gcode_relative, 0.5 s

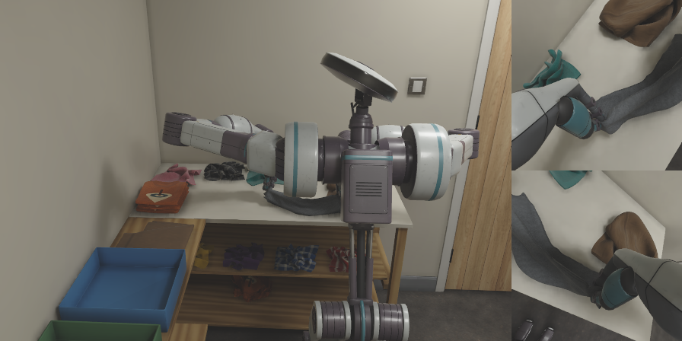R 550 -17 880, -46 -4 -89, 89 -8 -46, 0, tips 20 47 154, 30 63 155, 5 60 154. L 639 308 876, -37 16 -91, -84 36 41, 0, tips 19 -53 152, 33 -65 155, 6 -60 153. Base. Camera -1295 240 1815, 91 6 -41, 6 -100 0

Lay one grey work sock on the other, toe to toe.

T1 G91 G1 X24.3 Y-6.6 Z-29.3 A2.9 B2.5 C2.3 S0.0
T2 G91 G1 X23.8 Y-7.2 Z-30.0 A1.7 B3.9 C-3.6 S0.0
